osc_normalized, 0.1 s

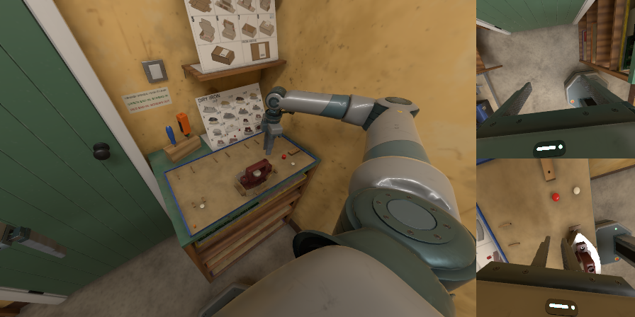R 525 -493 107, 1 0 -100, -91 40 -1, 29. L 496 344 143, 0 0 -100, 0 -100 0, 128. Base. Head -34 44. Camera 122 -47 621, 59 -40 -70, -56 -83 0

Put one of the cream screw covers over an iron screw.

[-0.117, -0.131, -0.040, -0.003, -0.010, 0.130, 0.55, 0.000, 0.000, 0.000, 0.000, 0.000, 0.000, -1.00, 0.000, 0.000, 0.000, 0.000, 0.000]
